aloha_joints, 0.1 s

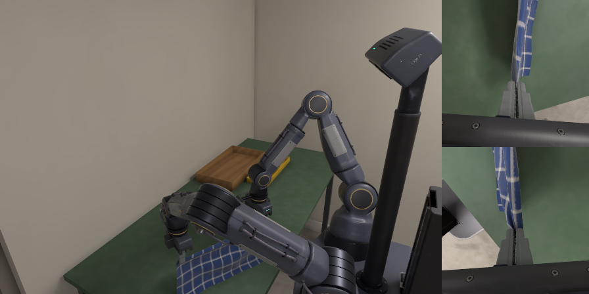R joints -18 33 3 118 -35 40 -13, 387 -98 159, 3 -1 -100, 88 -47 4, 2. L joints 14 46 26 87 -45 59 -87, 539 189 160, 3 -2 -100, -88 47 -4, 2. Torso joints 583. Base. Camera -10 797 922, 48 -78 -40, -86 -51 -4
[0.238, 0.804, 0.448, 1.514, -0.778, 1.030, -1.514, 0.02, -0.312, 0.581, 0.047, 2.051, -0.610, 0.700, -0.228, 0.02, 0.583, 0.000, 0.000, 0.000]

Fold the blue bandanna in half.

[0.211, 0.908, 0.420, 1.436, -0.825, 0.956, -1.495, 0.04, -0.301, 0.673, -0.029, 2.010, -0.706, 0.613, -0.204, 0.05, 0.583, 0.000, 0.000, 0.000]
